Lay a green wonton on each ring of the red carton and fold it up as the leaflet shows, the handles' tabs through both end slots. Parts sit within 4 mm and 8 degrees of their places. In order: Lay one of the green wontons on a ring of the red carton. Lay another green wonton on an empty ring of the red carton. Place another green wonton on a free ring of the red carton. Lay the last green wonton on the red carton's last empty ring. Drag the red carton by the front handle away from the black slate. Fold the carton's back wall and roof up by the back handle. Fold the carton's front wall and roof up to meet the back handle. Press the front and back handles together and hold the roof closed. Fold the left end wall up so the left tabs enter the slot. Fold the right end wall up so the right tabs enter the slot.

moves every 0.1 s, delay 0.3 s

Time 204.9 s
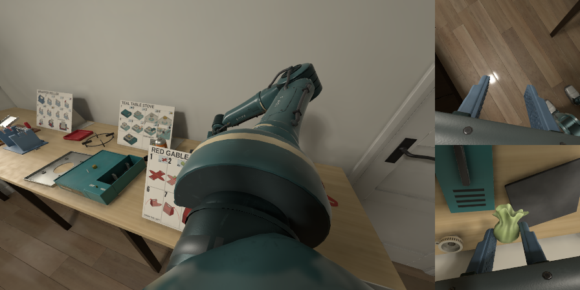C536 R505619403498593538402491517034e554522346 L379621200471592526588515545050e437584125 E426535

R541500487500518503500
R541500487500518502500
R542500486500518502500e515493481
R542500486500518502500e514494481
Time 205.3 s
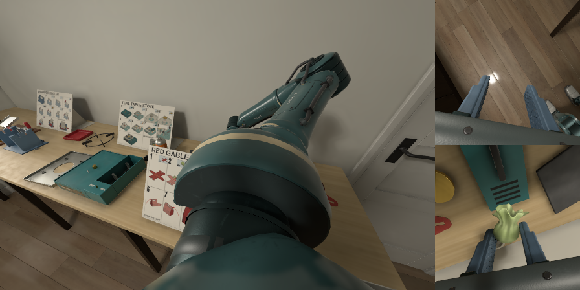C536 R523619397505593537411487544034e561517338 L379622199471592526588515545050e437584125 E426535

R541500486499519501500e512493482
R541500486498519501500e510495484
R541500486498518501500e509495484
R541501486499518501500e506494487
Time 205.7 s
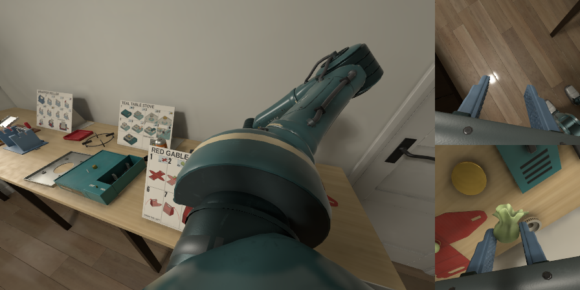C536 R541619391513593535427485567034e566513330 L379622199471592526588515545050e437584125 E426535

R541501486499519500500e499489493
R540502486498518499500e490485502
R539503487498518499500e485485508
R539504487497518499500e484488511
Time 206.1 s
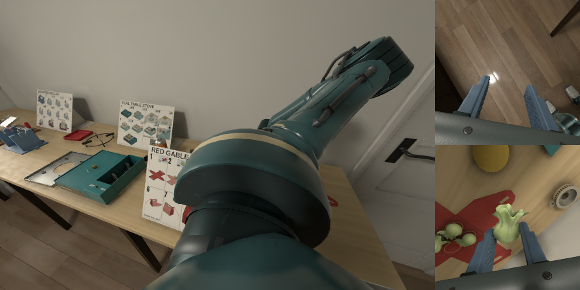C536 R560620384521594528450486585034e569510324 L379622200471592526588515545050e437584125 E426535

R539505486497518498500e484493514
R538507486497518497500e490500512
R538509486496518496500
R537511486496518496500
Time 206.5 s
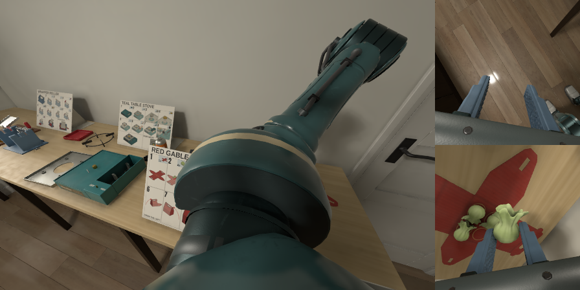C536 R577621378529594517475490596034e562505329 L379622200471592526588515545050e437584125 E426535

R538515485496518496500
R536519486496517495500
R531524488497514495500e507528509
R524524490497511496500e507528507
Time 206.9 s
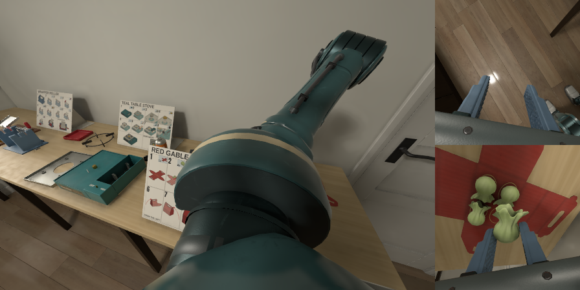C536 R594626372537593502502497600034e563511332 L379622200471592526588515545050e437584125 E426535

R514515494498507497500e503518505
Re500505502
hold
R499500500
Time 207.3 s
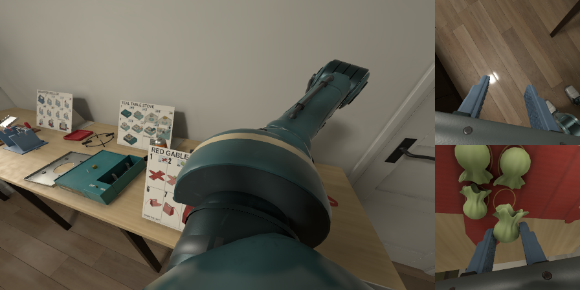C536 R604635367542590492519500598034e565521335 L379621199471592526588515545050e437584125 E426535

R500503501500499500500
R501513501500498500500
R502522501500497501500
R501522501e508521498
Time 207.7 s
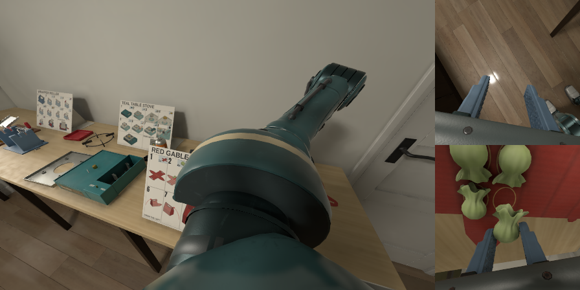C536 R605636368543590492519500598034e565522336 L379622199471592526588515545050e437584125 E426535

R499517500e516519487
R499509499e512512489
R500503499
hold
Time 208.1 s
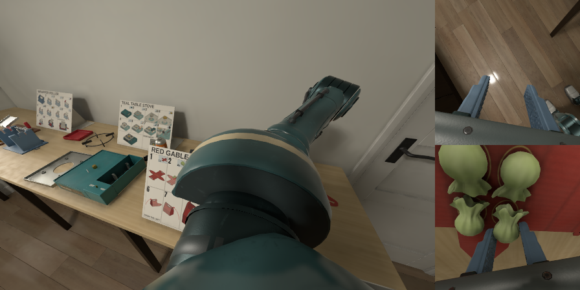C536 R605644368542590493516500599034e569530334 L379621199471592526588515545050e437584125 E426535

hold
R501501500
R501502500500500500504e503503497
hold
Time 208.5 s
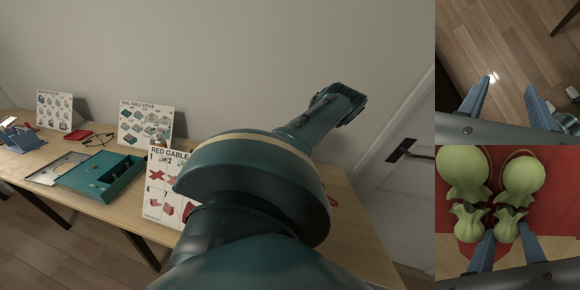C536 R605645368542590493516500599034e570531334 L379621199471592526588515545050e437584125 E426535

R500499501 L500498500
R500489501 L496484497500499500500
R498479501501500500500 L491468493500498500500
R491473503503502501500 L489457491500497499500
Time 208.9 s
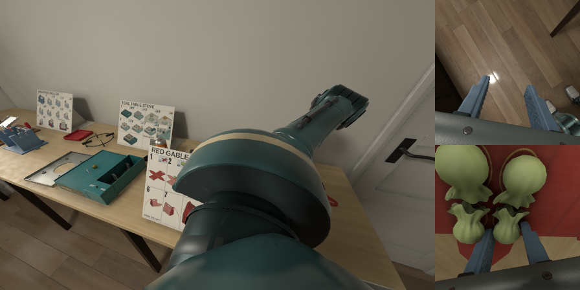C536 R605646368542590493516500599038e570532333 L379621199471592526588515545050e437584125 E426535

R481472506506503503505 L489453490500496499500
R468476511509505506500e500475488 L490450490500496499500
R458480514512507508505e500478488 L493450489499497499500
R454481516513508508500e492476496 L500450488499497500500
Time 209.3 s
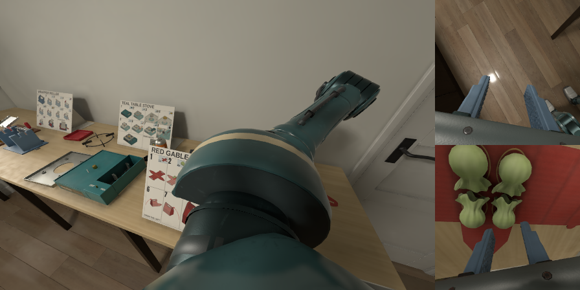C536 R601635369540591496519496598041e570522330 L374604196471592524586514549050e432578125 E426535

R453481516513508508500e486474502 L507450486500496500500e492471492
R453482516513508509500 L514453485500496500500e499461483
R453482516512508509504 L520455484500496499500e504459480
R453482515510508509500 L526458484500497499500e508463482
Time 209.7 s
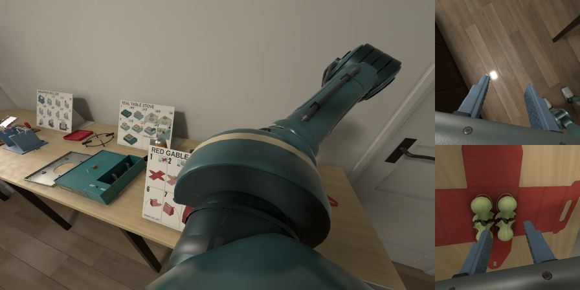C536 R581626376530595510531480593046e567511328 L374582190470593522583514554050e426569124 E426535

R453482515509508509500 L527460485500497499500e511467483
R453483516508509509500 L524466487500497500500e510473488
R452484516507509509500 L520473489499498500500e509480490
R452485515506509509500 L511485494500499499500e505488495
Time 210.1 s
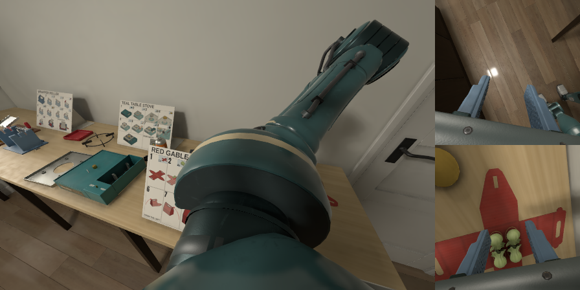C536 R561618383520595523545471584050e564505326 L384563183469593520580514558050e429552116 E426535

R452485515505509509500
R452485515504509510500
R452485515504509510500
R452486514503509510500
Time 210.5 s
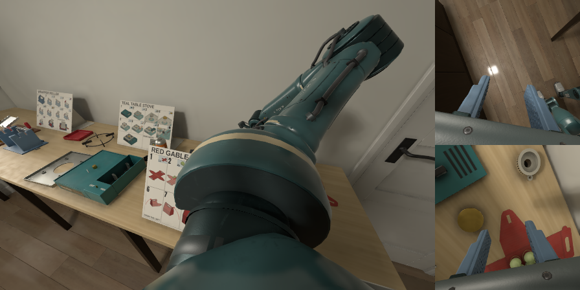C536 R539611390511595530561470574050e562505329 L389555180469593519579514560050e432546113 E426535

R451486513503509510500e495509513
R450486513503509511500 L500500500
R451487513503509511500
R451488513502509511500
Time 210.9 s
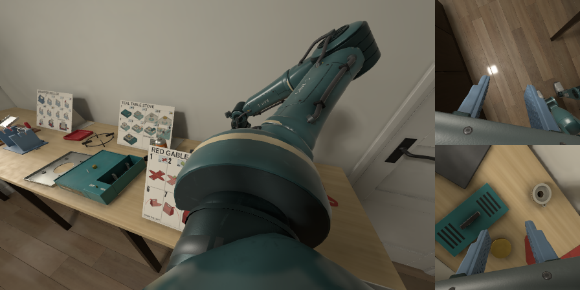C536 R518605396501594534575477562050e560508334 L389555180469593519579514560050e432546113 E426535

R452488512502508511500
R458489511502507510500
R467491508501506508500
R481495505501503505500
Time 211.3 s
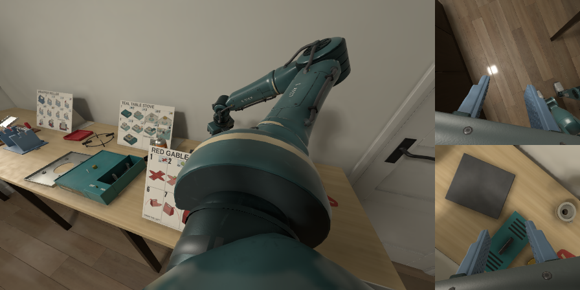C536 R496599402491592538585488551050e555513341 L389556180469593519579514560050e432546113 E426535

hold
hold
hold
hold
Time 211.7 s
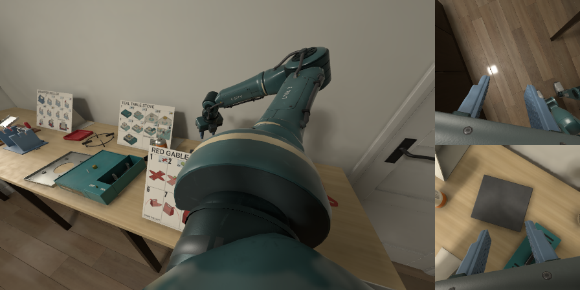C536 R487597404486591540589494546050e552515344 L389556180469593519579514560050e432546113 E426535

hold
B498501494
B496502484
B493502473
B491503463
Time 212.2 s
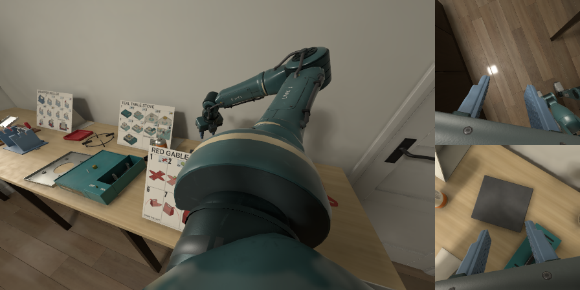C536 R487597404486591540589494546050e553515344 L389556180469593519579514560050e432546113 E426535

B488504453
B486505444
B485506437
B483507431
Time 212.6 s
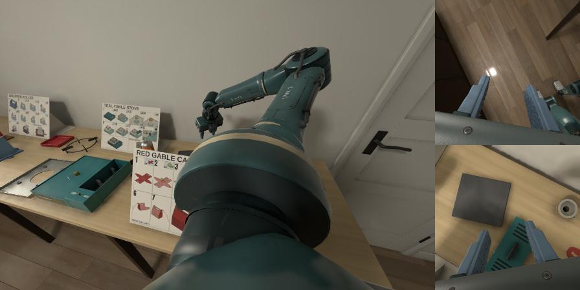C536 R487597404486591540589494546050e553515344 L389556180469593519579514560050e432546113 E426535

B482507427
B482508424
B482508423
B481508424
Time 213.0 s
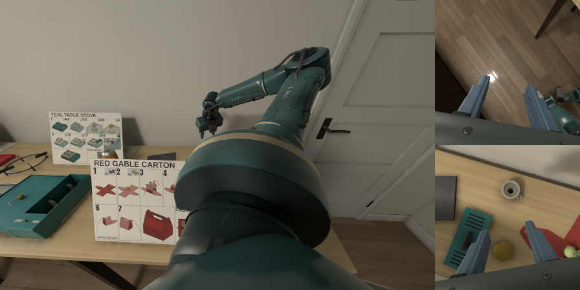C536 R487597404486591540589494546050e553515344 L389556180470593519579514560050e432546113 E426535

L500500500 B482507426
B483507430
B485506435
B486505442
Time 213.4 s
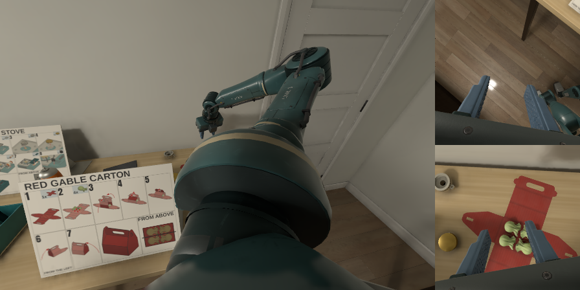C536 R487597404486591540589494546050e552515344 L389555180469593519579514560050e432546113 E426535

B488504451
B490504461
B493503470
B495502481
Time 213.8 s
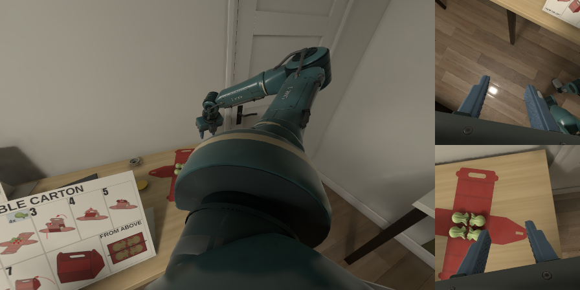C536 R487597404485591540589494546050e552515344 L389555180469593519579514560050e432546113 E426535

B498500492
B499498494
B498494486
B495489474
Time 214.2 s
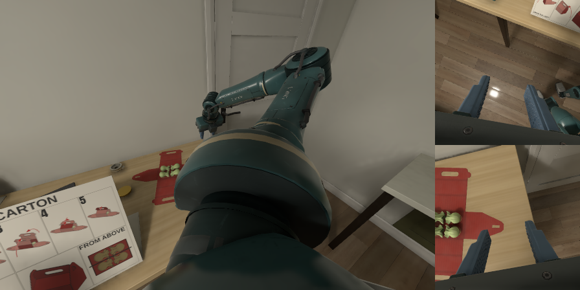C536 R487597404485591540589494546050e552515344 L389555180469593519579514560050e432546114 E426535

B492484463
B489481453
B487478444
B486475437
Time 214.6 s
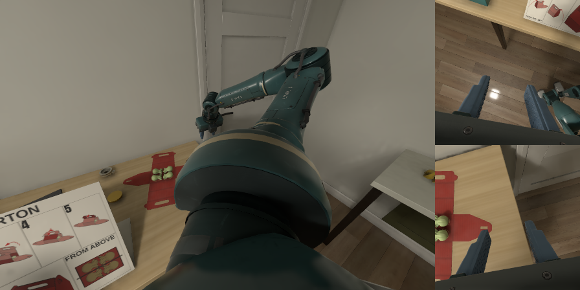C536 R487597404486591540589494546050e553515344 L389556180469593519579514560050e432546114 E426535

B485472431
B484470427
B483470424
B483470423
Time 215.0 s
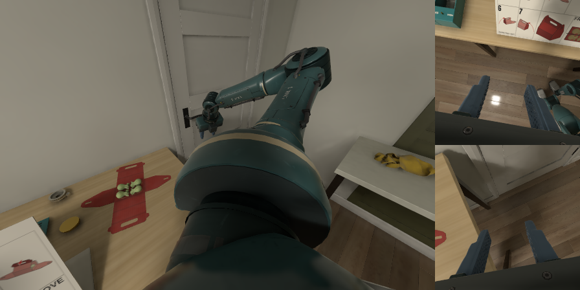C536 R487597404486591540589494546050e553515344 L389556180470593519579514560050e432546114 E426535

B483470424
B483470426
B484472430
B486475437
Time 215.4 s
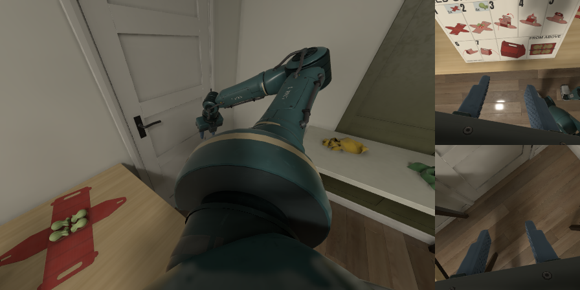C536 R487597404486591540589494546050e553515344 L389556180470593519579514560050e432546113 E426535

B488478444
B490480452
B492484462
B494489472
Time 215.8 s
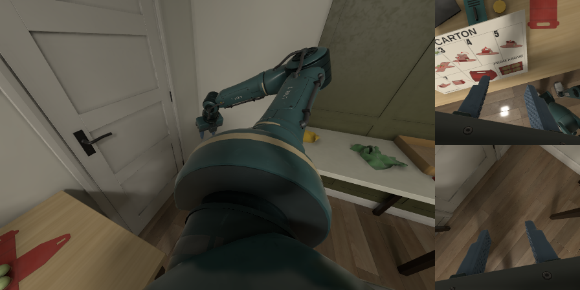C536 R487597404485591540589494546050e552515344 L389555180469593519579514560050e432546113 E426535

B497493483
hold
hold
hold
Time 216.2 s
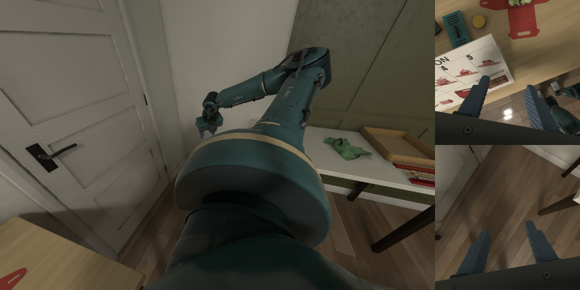C536 R487597404485591540589494546050e552515344 L389555180469593519579514560050e431546113 E426535

hold
hold
R500500500
hold
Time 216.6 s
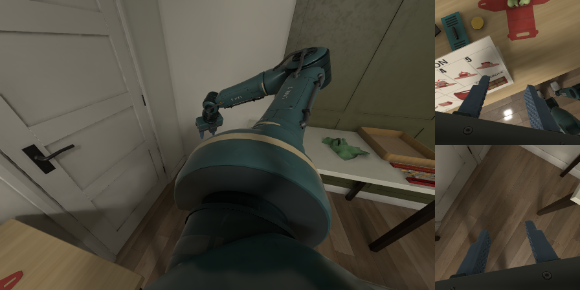C536 R487597404486591540589494546050e553515344 L389556180469593519579514560050e432546114 E426535

hold
R500501500 L500501500
R500505500e500505500 L500505500e500505500
R500512500e500512500 L500512500e500512500
R500519500e500518500 L500518500e500518500
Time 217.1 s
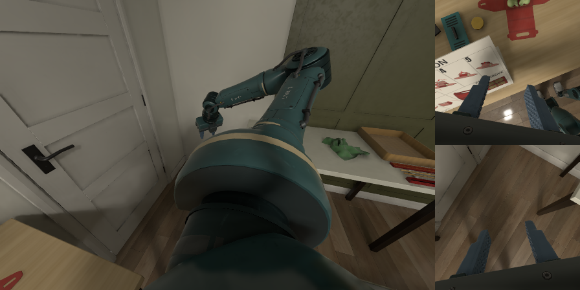C536 R487597404486591540589494546050e552515344 L389556180469593519579514560050e432546113 E426535

R500524500e499521501 L500524500e502521499
R500525500e499522501 L500526500e503522498
R500523500e499521501 L500523500e501521499
R500520500e500520500 L500520500e500520500
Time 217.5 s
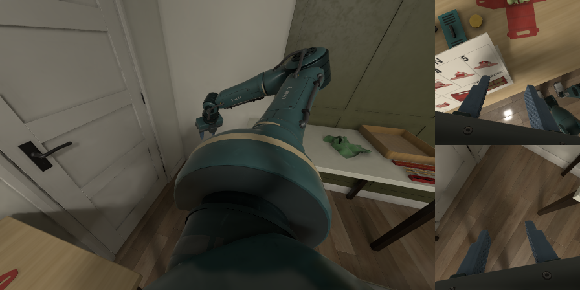C536 R487598404486591540589494546050e552515345 L389557180470593519579514560050e432547113 E426535

R500518500e500520500 L500518500e499519501
R500518500e500520500 L500518500e499519501
R500519500e500519500 L500519500e500519500
R500519500e500519500 L500519500e500519500
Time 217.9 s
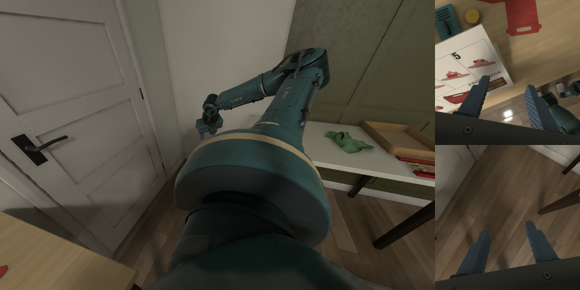C536 R487599404486591540589494546050e552516345 L389557180469593519579514560050e433547113 E426535

R500516500e501519499 L500516500e498519501
R500509500e502515498 L500509500e496515503
R500503500 L500503500
hold
